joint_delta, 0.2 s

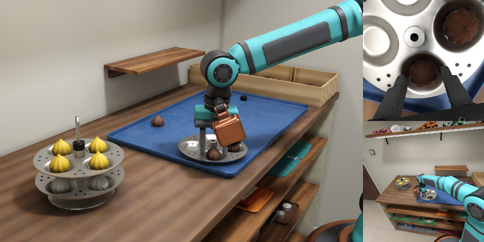R joints -51 0 111 0 69 -83, 418 446 35, 0 -1 -100, -72 -70 0, 50. Camera -189 1239 492, 63 -69 -35, -73 -69 3

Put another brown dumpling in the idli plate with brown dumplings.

R513500466495533488500
